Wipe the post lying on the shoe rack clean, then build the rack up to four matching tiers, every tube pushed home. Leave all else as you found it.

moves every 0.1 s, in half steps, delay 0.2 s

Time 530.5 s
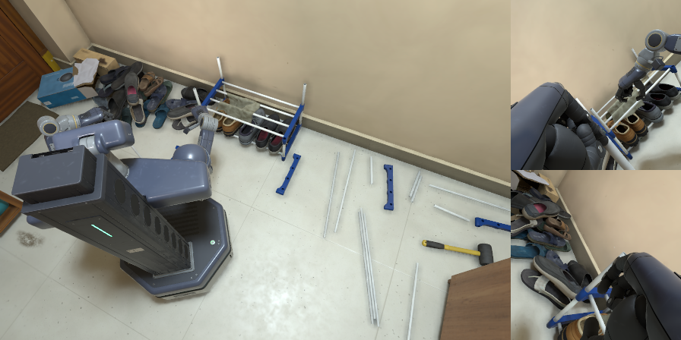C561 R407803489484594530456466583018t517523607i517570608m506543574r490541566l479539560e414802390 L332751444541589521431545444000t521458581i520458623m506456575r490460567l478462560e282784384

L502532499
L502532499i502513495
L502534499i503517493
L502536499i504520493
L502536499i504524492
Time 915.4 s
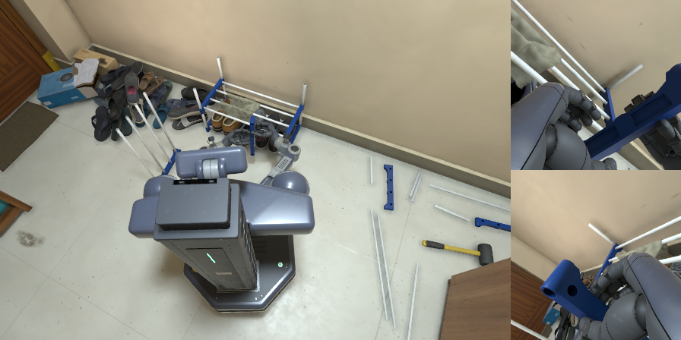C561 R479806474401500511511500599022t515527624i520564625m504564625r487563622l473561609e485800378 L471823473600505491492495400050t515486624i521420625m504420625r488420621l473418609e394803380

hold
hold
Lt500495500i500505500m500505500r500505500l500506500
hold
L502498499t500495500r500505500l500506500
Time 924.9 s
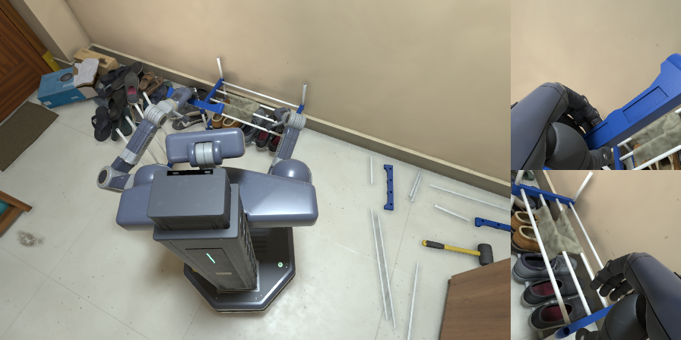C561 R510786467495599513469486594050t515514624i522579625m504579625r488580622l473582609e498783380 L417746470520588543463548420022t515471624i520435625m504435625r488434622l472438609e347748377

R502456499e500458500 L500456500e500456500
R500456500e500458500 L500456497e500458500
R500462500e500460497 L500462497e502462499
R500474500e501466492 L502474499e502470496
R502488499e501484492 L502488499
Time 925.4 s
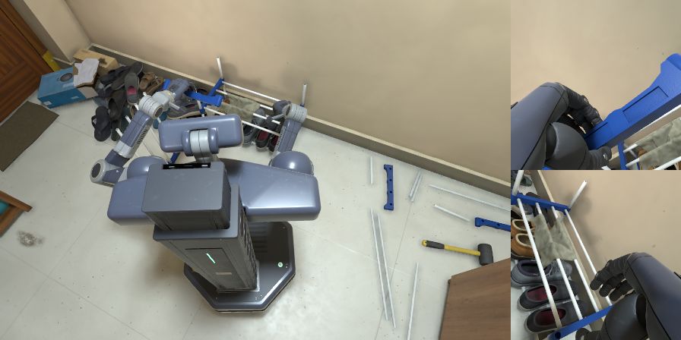C561 R510774467495599513469486594050t515514624i522579625m504579625r488580622l473582609e498771380 L417734470520588543463548420022t515471624i520435625m504435625r488434622l472438609e347736377

Re500498497
hold
hold
hold
hold
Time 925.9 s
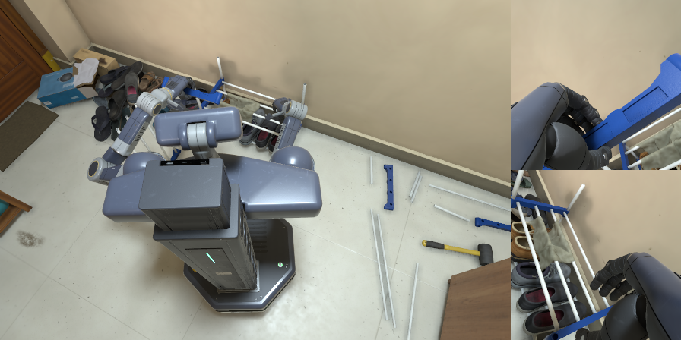C561 R510771467495599513469486594050t515514624i522579625m504579625r488580622l473582609e498767378 L417731470520588543463548420022t515471624i520435625m504435625r488434622l472438609e348732376

B503500506
B508499520
B515498536
B521497550
L500498500 B526497560
B529497566
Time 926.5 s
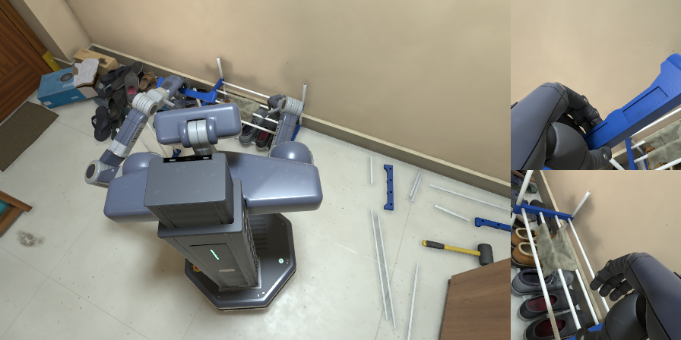C561 R502771472494599513464486592050t515514624i522579625m504579625r488580622l473582609e496767384 L409731470518588544467548418022t515471624i520435625m504435625r488434622l472438609e345732373

B529498567
B528498565
B525498559
B520498549
B514498534
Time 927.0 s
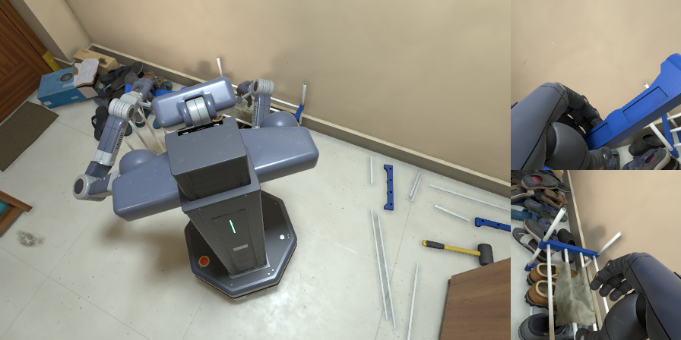C561 R467771493492599511443486581050t515514624i522579625m504579625r488580622l473582609e482767406 L377731469507588547488548413022t515471624i520435625m504435625r488434622l472438609e339732359

B508499518
R502500499501500502500 B504499509
B505497515
B510493530
B516490545
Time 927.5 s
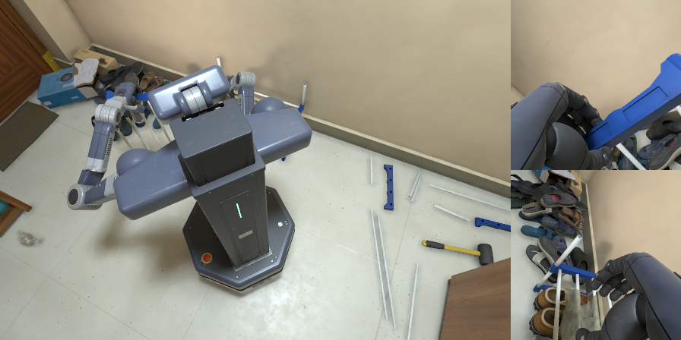C561 R449771500490599510434486573050t515514624i522579625m504579625r488580622l473582609e474767415 L362731465501588548498548412022t515471624i520435625m504435625r488434622l472438609e337732351

R501500502 B521488556
B524487564
B525486569
B524487568
B523488563
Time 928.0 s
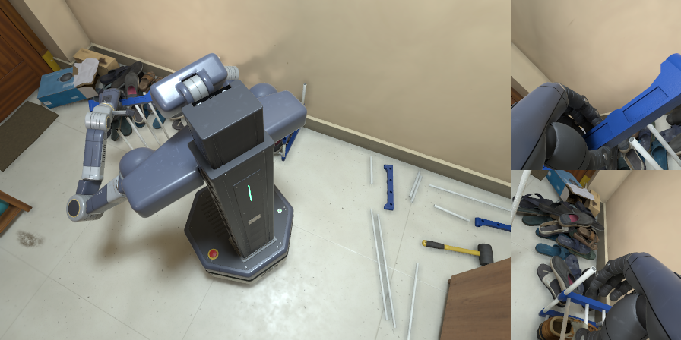C561 R424771506488599508422485560050t515514624i522579625m504579625r488580622l473582609e464767427 L345731457493588547514548413022t515471624i520435625m504435625r488434622l472438609e340732340

B520489554
Li500510497r499503499 B515491543
B509494528
B504497512
hold
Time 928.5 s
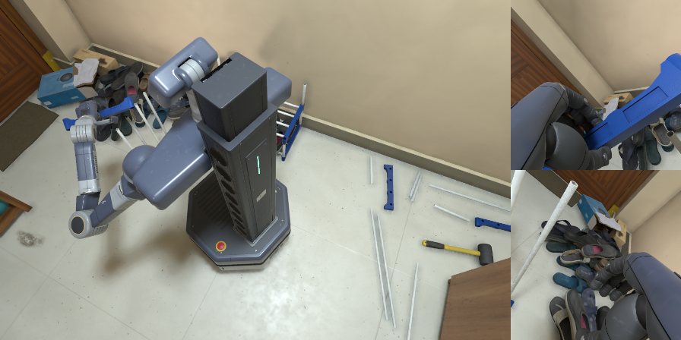C561 R392771508487599505410486542050t515514624i522579625m504579625r488580622l473582609e448767439 L326731442482588544533548418022t515471624i520435625m504435625r488434622l472438609e347732327

hold
hold
hold
R499500496501496504500 L498500501498496497500
R497502490500492510500 L494502502492492493500
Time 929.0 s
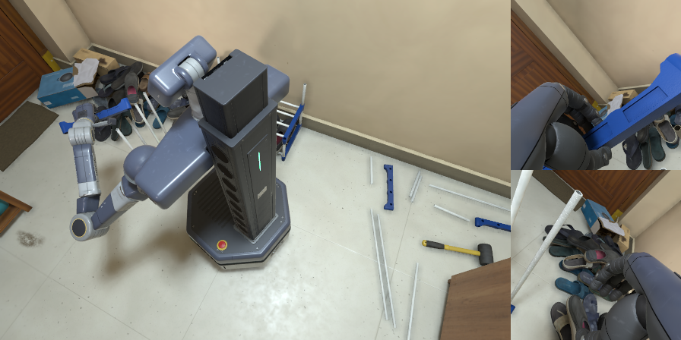C561 R389771507486599505409485540050t515514624i522579625m504579625r488580622l473582609e447767440 L324731440481588544535548419022t515471624i520435625m504435625r487435622l472438609e348732326

R492504483500486517500 L486508505487486490500
R490508477503482523500 L480512507484482485500
R488510474502480526500 L478512507481478482500
R487508472501478527500 L476510505480476483500
R487508472502476529500 L476512508478476481500
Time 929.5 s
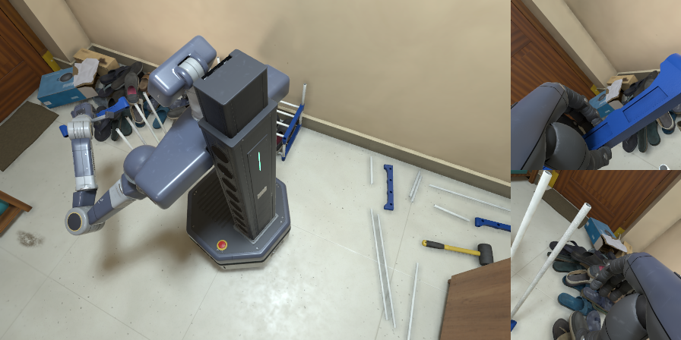C561 R387772504474597504408474530050t515514624i522579625m504579625r488580622l473582609e452769438 L321734441485593534546537419022t515471624i520435625m504435625r487435622l472438609e344728331

R487510472502476529500 L477514510478476481500
R487512472502478529500 L488514517478476481500e478462554
R487510472502478529500 L499514526478476481500e480460563
R487510472501478527500 L521514541478478481500e485464579
R488510474501478527500 L539516555480478483500e492468596
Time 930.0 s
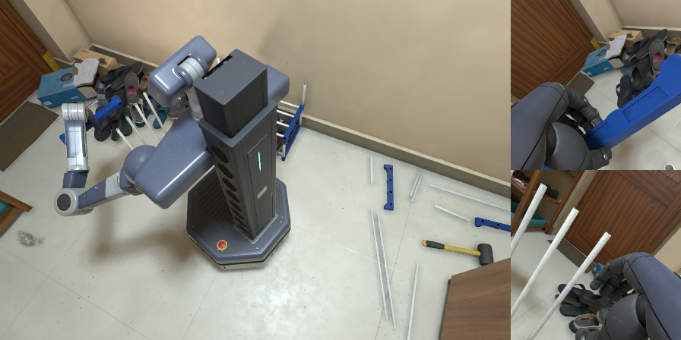C561 R381775496450586498414450510050t515514624i522579625m504579625r488580622l473582609e462772435 L316738443498599513568510428022t515471624i520435625m504435625r487435622l472438609e337719344

R486510475502476529500 L548516564480476483500e501470604
R485512474502476529500 L552516566478476481500e511474607
R485510474501478527500 L555516566478476481500e522478611
R487508477501480524500 L554516565481478482500e531484607
R490504483502486519500 L548518557482480483500e536486593
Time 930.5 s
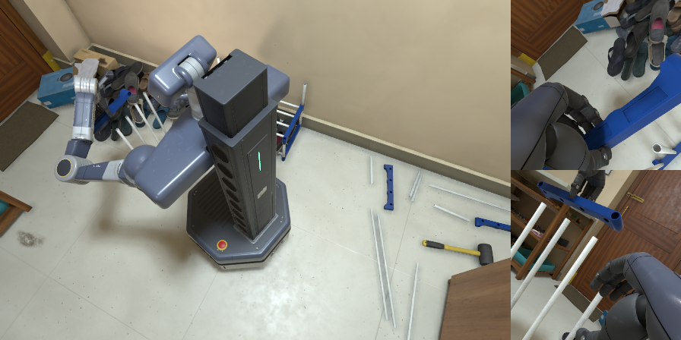C561 R377777488431571485430429492050t515514624i522579625m504579625r488580622l473582609e463772434 L326743457516599494582483446022t515471624i520435625m504435625r487435622l472438609e336710370

R493502488500492513500 L538520547486484488500
R498500494500496507500 L525520529491490492500
R500500497 L512516513496494495500
L505508504
hold
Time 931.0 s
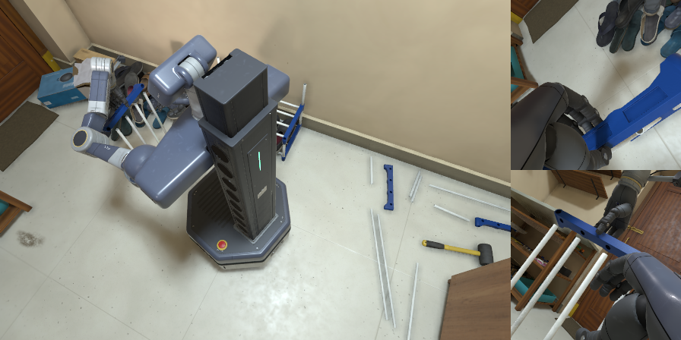C561 R374778484422559478443419484050t515514624i522579625m504579625r488580622l473582609e461772435 L338748471531593483586464464022t515471624i520435625m504435625r487435622l472438609e345707392

hold
hold
hold
L502500499500500497500
L502504499501500494500
L503506500500500493500
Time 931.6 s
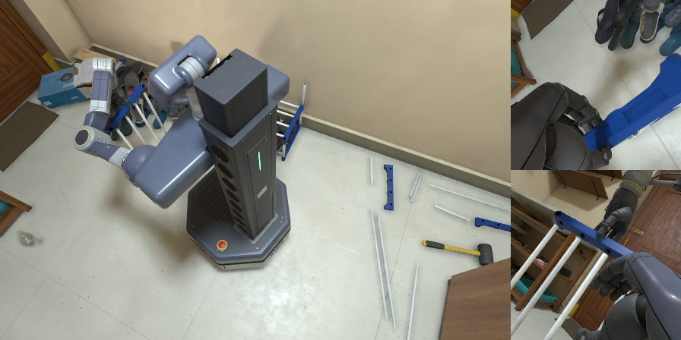C561 R374779484422559477443419484050t515514624i522579625m504579625r488580622l473582609e461772435 L339750471533593483586463465022t515471624i520435625m504435625r487435622l472438609e345707393

L503504500500502493500t499482494m501508496r501503499
hold
hold
L500498497
hold
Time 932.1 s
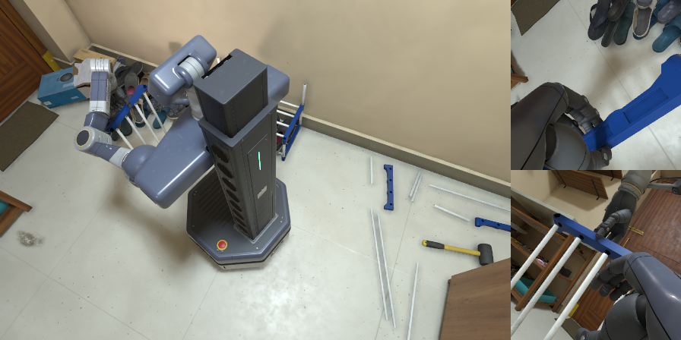C561 R374779484422559477443419484050t515514624i522579625m504579625r488580622l473582609e461772435 L339751472537591483584459464022t515472624i520435625m505435625r488435621l472438609e346708393

L502500499500498500500
L502502499
L503504498500496500500
L505506496
L506506498
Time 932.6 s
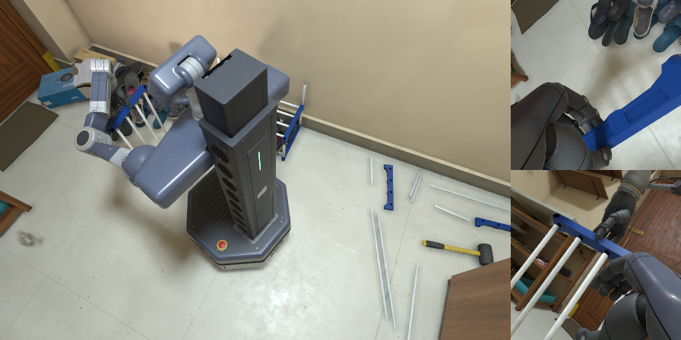C561 R374779484422559477443419484050t515514624i522579625m504579625r488580622l473582609e461772435 L340751471538591483584459465022t515472624i520435625m505435625r488435621l472438609e345709393

hold
L502500499
L503498498
L505498496
L508498497
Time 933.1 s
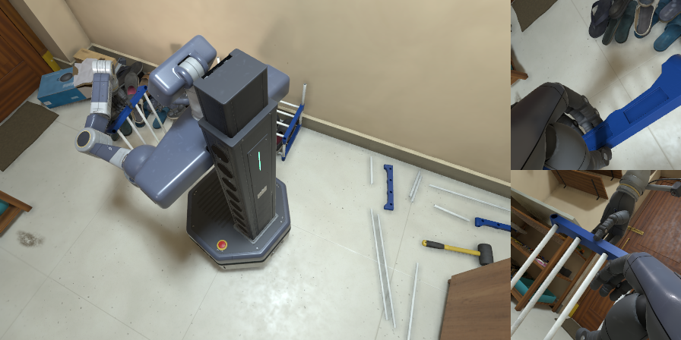C561 R374779484422559477443419484050t515514624i522579625m504579625r488580622l473582609e461772435 L340753471538591483585459466022t515472624i520435625m505435625r488435621l472438609e345710393

L508498497501500502500
L509498496505500514500
L509498496509500526500
L508496494511500532500i500509498m500507498r500502500e489500478
L509496496513500533500e490500480
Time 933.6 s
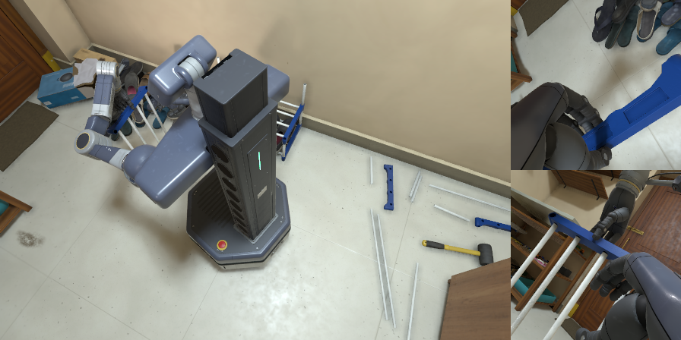C561 R374779484422559477443419484050t515514624i522579625m504579625r488580622l473582609e461772435 L342753471531594486587466465022t515472624i520435625m505435625r488435621l472438609e345710392

L508498497513500533500e493498488
L508498497513500530500
L505498496509500518500
L503500498503500508500
L500502500
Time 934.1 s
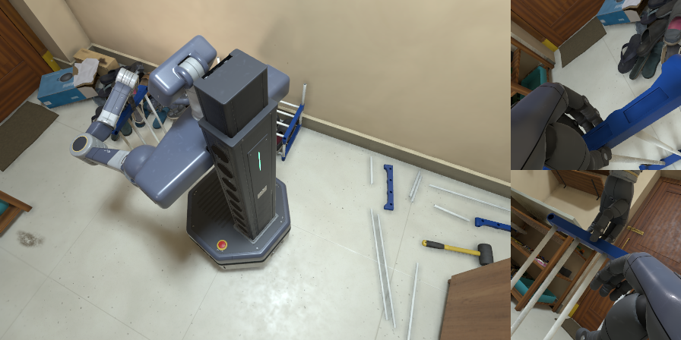C561 R374778484422559477443419484050t515514624i522579625m504579625r488580622l473582609e461772435 L343753470502600498593497463022t515472624i521435625m505435625r488434622l472438609e342711387

hold
hold
L502502499
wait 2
Lt500490498i500505499m500504499r500502499
Lt501500500i500501500m500501500r500501500
Lt500502500i500498500m500498500r500498500l500498500
Lt500502500i500497500m500497500r500497500l500497500
Lt500503500i500496500m500496500r500495500l500495500
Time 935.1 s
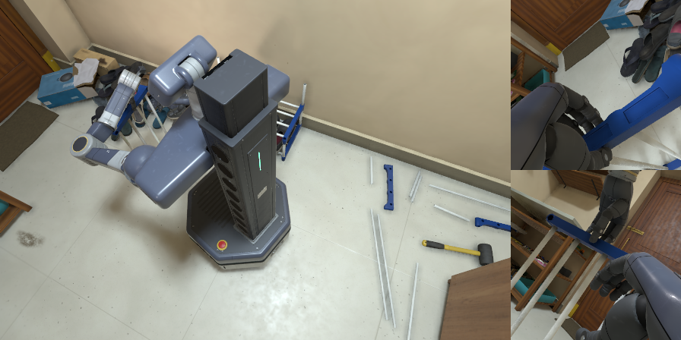C561 R374778484422559477443419484050t515514624i522579625m504579625r488580622l473582609e461772435 L343753470501600498593499463024t515473625i521435625m505435625r487435622l472438609e342711387

Lt500507500i500492500m500492500r500491500l500489500
Lt500509500i500491500m500491500r500490500l500487500
Ll500488500
hold
hold
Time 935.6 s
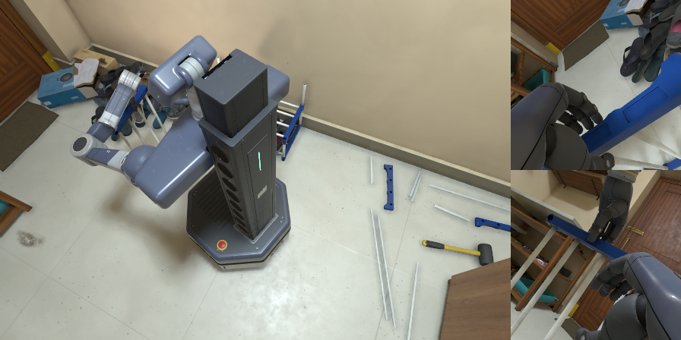C561 R374778484422559477443419484050t515514624i522579625m504579625r488580622l473582609e461772435 L343753470501600498593499463041t515481624i521425625m505425625r487424622l472425609e342711387

hold
Lm499500500
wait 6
L502494499
L502486499
L502472499
L500454500
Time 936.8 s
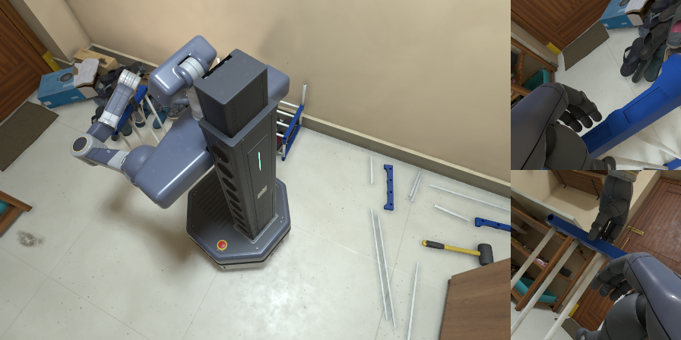C561 R374779484422559477443419484050t515514624i522579625m504579625r488580622l473582609e461772435 L343753470501600498593499463046t515484624i521423625m504423625r487422622l472420609e342711387

L500440500
L502436499e499466506
L500444497e500466507
L499458498e500474503
L502476499e502486506
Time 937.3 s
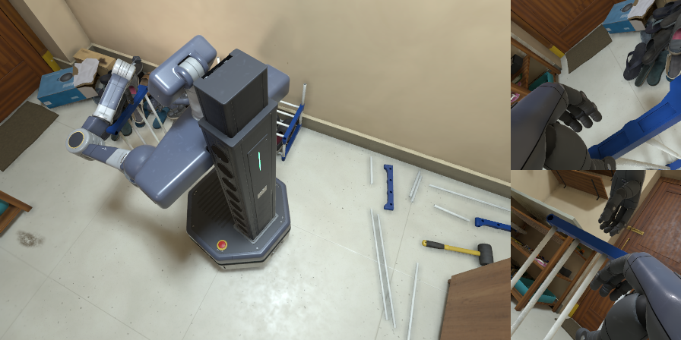C561 R374778484422559477443419484050t515514624i522579625m504579625r488580622l473582609e461772435 L343739470501600498593499463046t515484624i521423625m504423625r487422622l472420609e342705388

L502490499
hold
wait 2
Lt505498500i500496500m500499500
Lt530483498i501480499m500487502r500496501l500499500
Lt550461486i503458491m500461500r499483500l497491498
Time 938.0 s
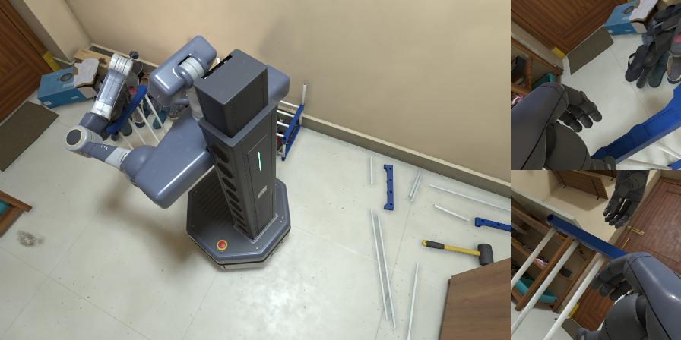C561 R374779484422559477443419484050t515514624i522579625m504579625r488580622l473582609e461772435 L343735470501600498593499463046t515484624i521423625m504423625r487422622l472420609e342701389

Lt549441469i505443476m500439488r497453491l492475492
Lt521433456i505454474m501441477r496447483l491469486
Lt491444460i503477483m501462477r496457480l492469481
Lt486470478i501494494r498477483l496482486
Lt490492496i499503503m500496496
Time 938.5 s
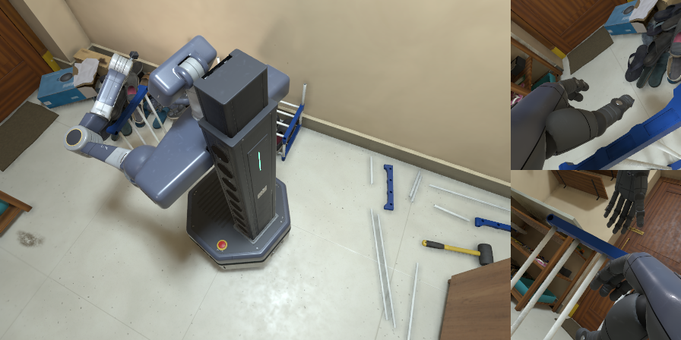C561 R374779484422559477443419484050t515514624i522579625m504579625r488580622l473582609e461772435 L343735470501600498593499463049t574428597i525365606m504364617r485380616l465398603e342701389

Lt498508507i493523518m499521515r500505504l499500500
Lt493522513i490555528m499568520r502549520l502522513
Lt483534511i493579521m501600489r506591501l509559511
Lt470543501i497569507m503582459r507590463l515576482
Lt471537495i500541497m503542451r505554451l513557458
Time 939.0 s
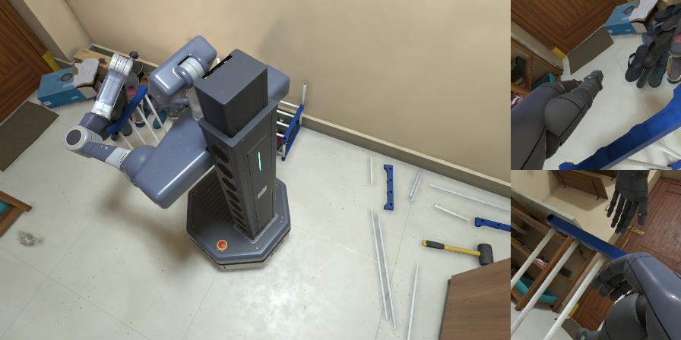C561 R374779484422559477443419484050t515514624i522579625m504579625r488580622l473582609e461772435 L343735470501600498593499463015t558407583i520381618m503373621r483371610l461385593e342701389

Lt480524493
Lt489512495i500501500
Lt493505495i500498501r500500494l501500495
Rt505502501i500504500m500501501 Lt493503497i500499500r500500495l500500498
Rt529516499i501516499m500511502r499505500l500501500 Lt498500498
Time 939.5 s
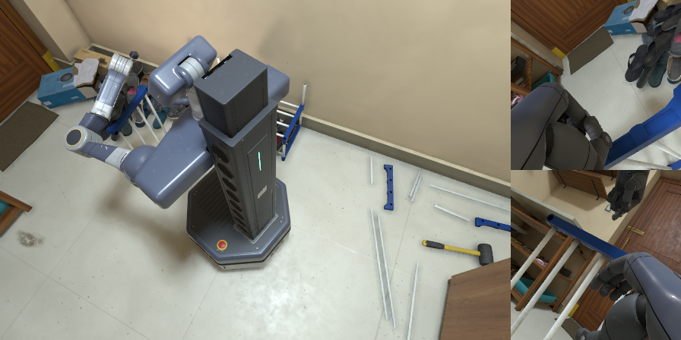C561 R374779484422559477443419484050t515514624i522579625m504579625r488580622l473582609e461772435 L343735470501600498593499463000t528453585i517453624m507456575r490460571l478461562e342701389

Rt550538487i503544488m500533502r498521500l497509498 Lt499500499r500500498
Rt550559469i504553478m500561486r497542493l494518494 Lt499500499
Rt522569456i504544475m500561476r496555478l489533483
Rt494557460r497538482l491530481 Li500498501
Rt484533476i501510490l494519486 Li500498501
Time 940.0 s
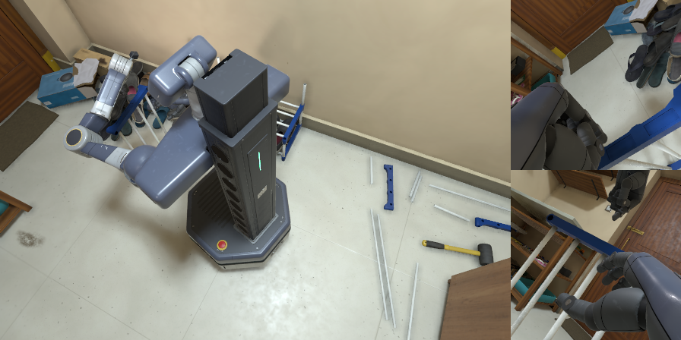C561 R374778484422559478443419484054t563547614i524619616m504612627r486601622l470590607e461772435 L343735470501600498593499463000t522456581i518454624m507457575r490460566l477461560e342701389

Rt490511493i499501500m500502498
Rt496494506i494478519m499479514r500494505l500499500
Rt494479513i491445530m499432520r502454517l501483511
Rt482465512i492418524m501401489r505412497l510441510
Rt470456502i497428508m503418459r507412461l515424482
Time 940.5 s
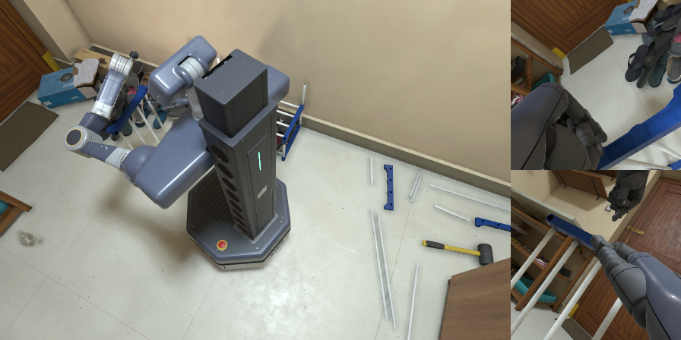C561 R374779484422559477443419484027t560601577i525638603m504647608r483638605l461618590e461772435 L343735470501600498593499463000t521456581i518453624m507457575r490460566l477461560e342701389

Rt471463494i500456498m502458451r506447446l514440462
Rt480476493l509476461
Rt491489497i500496499r500499487l504497481
Rt496497498i501496499r500500497l501500493
R499490498499500498500t498499499i500497499 L497498502502502503500
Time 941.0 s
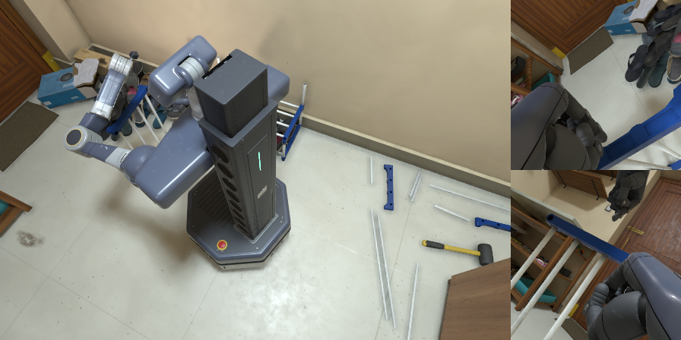C561 R374778484422559477443419484000t527548584i517552626m506544577r490540570l477538567e461772435 L343735470501600498593499463000t521456581i518453624m507457575r490460566l477461560e342701389

R493476498499502496500t498499499 L490498507505508504500
R485456496500506493500t499499498 L480500513508516507500
R478434497499510488500t499499498 L469502519513522510500
R472416496498514484500 L464504522517526512500
R471406495498516484500 L463504523520528513500
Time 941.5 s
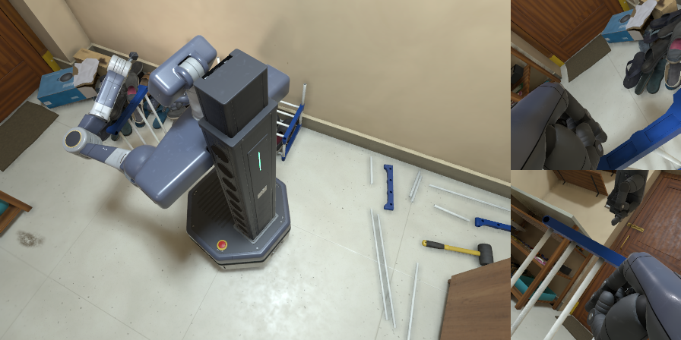C561 R372774484424561479440421486000t522545582i517548625m506544574r490540567l478538560e460772435 L340735472498600502590503457000t521456581i518453624m507457575r490460566l477461560e341702387

R469404496498516484500 L470504510521530514500
R468406494498516481500e437478510 L485506486519530516500e481526429
R465418494498516481500e432472509 L501506459519530516500
R464434495498518481500 L516504435520530513500
R461454495496520478500 L525506423518530511500
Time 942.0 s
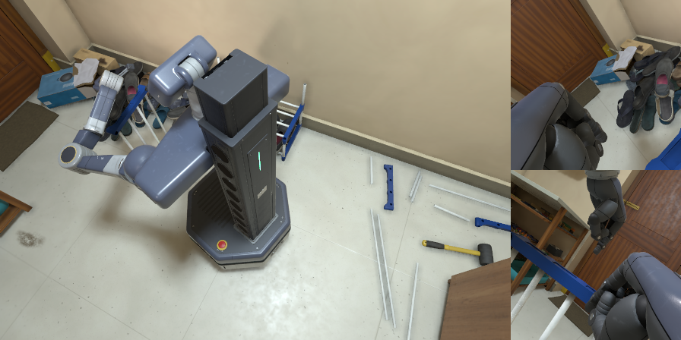C561 R364750483433573488427432496000t521544580i517548625m506544574r490540567l478538560e450769437 L331736476488597520574522437000t521456581i518452624m507457575r490460566l477461560e337708374

R458470494497522477500 L526508422517528512500e509544380
R458486494497522477500 L523518435513522510500e517540397
R461496495499520478500 L517532457509516506500e522540430
R470510497500516483500 L509538478505510504500e520534460
R482526499500510490500 L504532492
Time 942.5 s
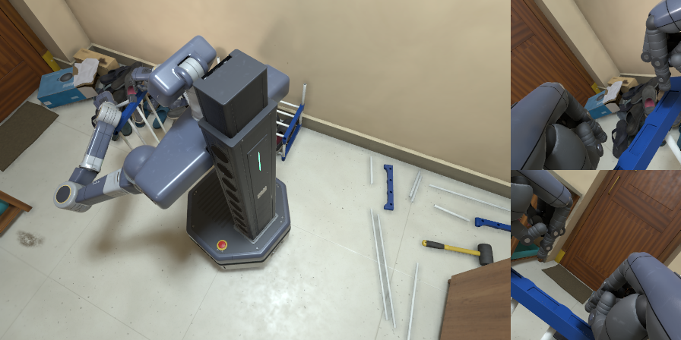C561 R353739482448585497415448513000t521544580i517548625m506544574r490540567l478538560e435761438 L337738458484591539552542426000t521456581i518452624m507457575r490460566l477461560e338720343

R493532500 L503520498
R500528500499502498500 L503510500
R503518500
hold
hold
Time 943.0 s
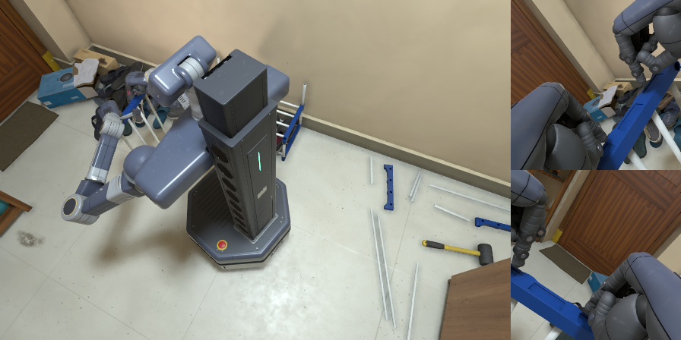C561 R348745482456590500412457521000t521544580i517548625m506544574r490540567l478538560e434760436 L338746455485589542548544424000t521456581i518452624m507457575r490460566l477461560e341726338

hold
R499496496 L497496500
R498494491 L495496496
R500494493
R500496497 L500498500
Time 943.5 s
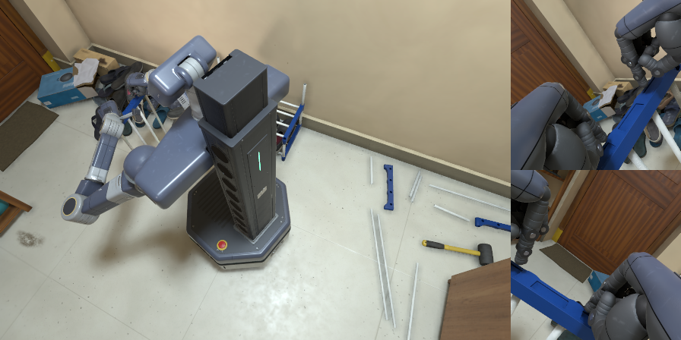C561 R348746481456590500412457521000t521544580i517548625m506544574r490540567l478538560e435760436 L337746455485589542548544424000t521456581i518452624m507457575r490460566l477461560e341726338

hold
hold
R501506502 L502506499
R503514500 L504514499
R504518502 L504516499
R503516500 L503514498
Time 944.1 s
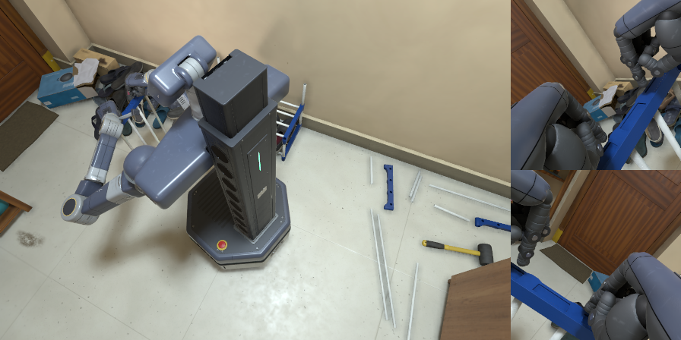C561 R348746480456590500412457521000t521544580i517548625m506544574r490540567l478538560e435760436 L337746455485589542548544424000t521456581i518452624m507457575r490460566l477461560e341726337

R503512500 L500510497
R502508499 L502508499
hold
Li499500500
hold
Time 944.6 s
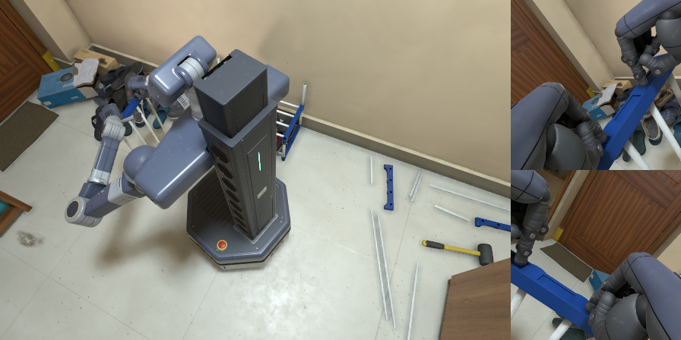C561 R348749481456590500412457521000t521544580i517548625m506544574r490540567l478538560e437762435 L337750455485589542548544424000t521456581i518452625m507457575r490460566l477461560e343729336

hold
R504510499 L502506499
R504516499 L502512496
R504524499 L502518496
R504534499 L502524496
R507542500i501496499 L501530494e506510495
R506552501 L499536496i501505498e506510495
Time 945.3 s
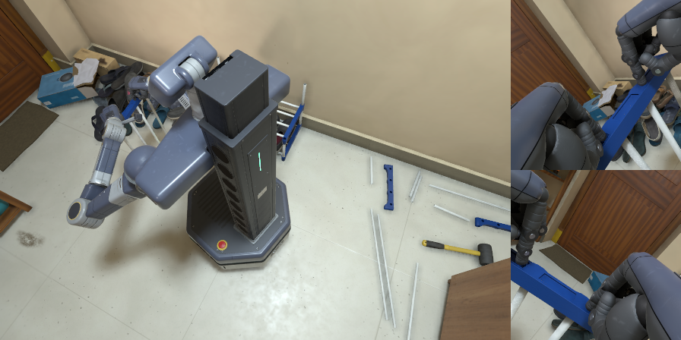C561 R349750480454589501413455521000t521544580i517552626m506544574r490540567l478538560e439763435 L338750454484589544548546425000t521456581i517449626m507457575r490460566l477461560e344731335

R503560500i501493498 L498542497i501506498e508514497
R503570500i501492498 L498546497i502511497e508516497
R503576500i501489497 L497550500i502515496e507514500
R503582500i502485496 L496552501i503519495
R500584503i503481495 Li503521494
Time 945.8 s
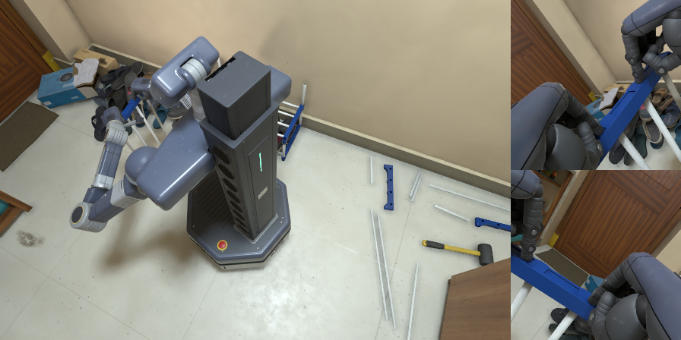C561 R350751480450587502415451521000t521544580i515561628m506544574r490540567l478538560e443765434 L339751452483587546547548426000t521456581i515439628m507457575r490460566l477461560e345732333

R497582502i504475494 L494550505i504523494
Ri505471493 Li504525493
Ri505468492 Li505528491
Ri505467491 Li505529491
R494510505499500498500i504469490 L494508505499500498500i504528490
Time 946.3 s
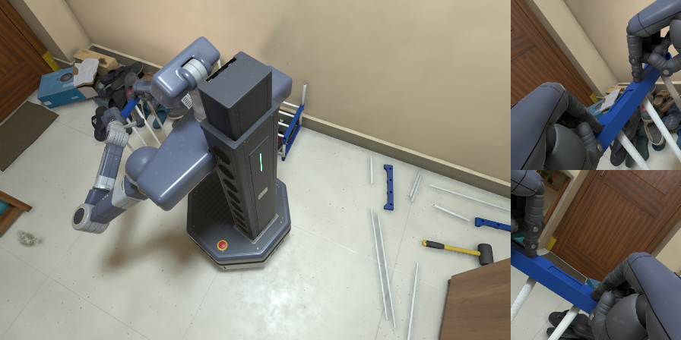C561 R351752480447585502417448520000t521544580i515568628m506544574r490540567l478538560e445766434 L338751452482587547546549426000t521456581i515437628m507457575r490460566l477461560e346733333

Ri506468489 Li504530489
Ri505474489 Li504522490
R504524502i504479490
Li503514493
Ri504482490 Li502511494
